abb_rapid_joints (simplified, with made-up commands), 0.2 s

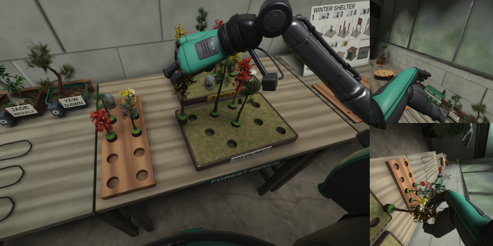R joints 34 55 -20 127 81 -68 -62, 450 -139 1114, 64 8 -77, -12 99 1, 39, tips 15 19 124, 24 73 125, 6 73 125, -10 42 56, -22 42 51. L joints -2 20 81 142 68 -82 40, 286 496 1259, 86 -29 -43, -46 -79 -40, 96, tips 15 12 123, 21 -106 124, 4 -106 125, -13 -107 122, -28 -104 102. Torso joints 331. Base. Head -17 48. Camera 94 -24 1382, 60 -20 -78, -30 -95 1
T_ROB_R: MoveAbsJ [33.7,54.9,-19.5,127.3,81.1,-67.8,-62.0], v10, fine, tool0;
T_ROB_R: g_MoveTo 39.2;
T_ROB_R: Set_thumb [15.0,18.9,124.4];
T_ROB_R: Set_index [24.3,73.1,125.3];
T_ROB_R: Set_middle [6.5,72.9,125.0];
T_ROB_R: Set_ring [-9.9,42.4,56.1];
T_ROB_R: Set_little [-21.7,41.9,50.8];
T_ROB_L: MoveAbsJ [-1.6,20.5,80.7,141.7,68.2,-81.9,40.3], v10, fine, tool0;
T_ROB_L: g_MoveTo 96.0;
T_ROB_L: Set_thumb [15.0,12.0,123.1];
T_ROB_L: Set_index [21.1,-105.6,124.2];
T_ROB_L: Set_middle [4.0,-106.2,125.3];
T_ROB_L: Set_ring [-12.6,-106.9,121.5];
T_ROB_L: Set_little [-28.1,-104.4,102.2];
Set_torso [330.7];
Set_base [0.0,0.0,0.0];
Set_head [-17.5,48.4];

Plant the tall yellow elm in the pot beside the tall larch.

T_ROB_R: MoveAbsJ [33.6,56.1,-19.3,126.7,75.2,-66.8,-54.9], v150, fine, tool0;
T_ROB_R: g_MoveTo 24.6;
T_ROB_R: Set_thumb [16.0,30.8,122.3];
T_ROB_R: Set_index [23.2,67.4,124.4];
T_ROB_R: Set_middle [6.3,67.1,123.4];
T_ROB_R: Set_ring [-10.4,41.9,56.7];
T_ROB_R: Set_little [-21.3,41.9,50.7];
